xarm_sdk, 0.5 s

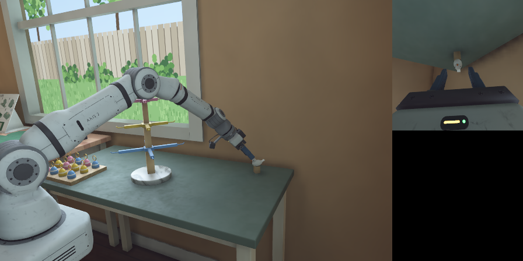R 813 -327 89, 41 -49 -77, 77 64 0, 52. Camera -278 -691 487, 84 48 -24, 48 -88 -5
arm.set_servo_cartesian([812.8, -327.0, 89.3, -179.9, 39.7, 129.6])
arm.set_gripper_position(400)

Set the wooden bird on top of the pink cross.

arm.set_servo_cartesian([833.0, -349.1, 56.1, -179.8, 39.6, 130.5])
